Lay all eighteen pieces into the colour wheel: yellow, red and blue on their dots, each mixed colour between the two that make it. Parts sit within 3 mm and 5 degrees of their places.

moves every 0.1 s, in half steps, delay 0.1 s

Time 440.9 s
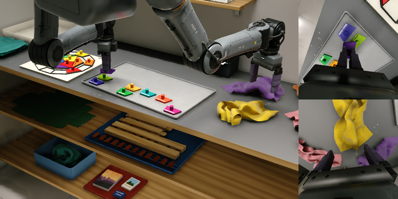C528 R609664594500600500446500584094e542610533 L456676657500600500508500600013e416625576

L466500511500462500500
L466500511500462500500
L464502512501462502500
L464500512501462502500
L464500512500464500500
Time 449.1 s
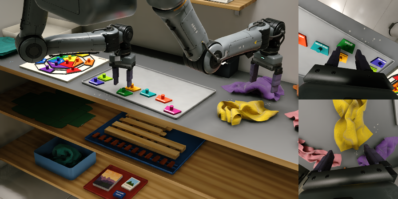C528 R609664594500600500446500584094e542609533 L477682630500600500406500534047e402623584

hold
hold
hold
L500522500500500500460
L497540499500500500460
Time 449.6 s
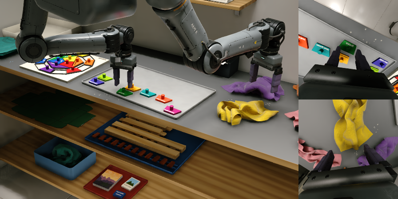C528 R609664594500600500446500584094e542609533 L477684630500600500406500535047e402624583

L499530498499500498460
L500512500
L499504503500500500462
hold
hold
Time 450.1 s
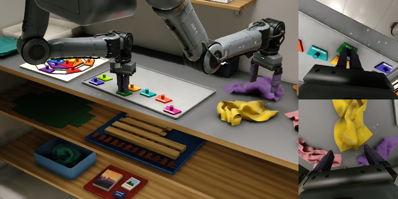C528 R609664594500600500446500584094e542609533 L477688629500600500406500535013e404624580

hold
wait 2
L500484500
L497468503500496500500
L487458516500490500500
L476456527500486500500
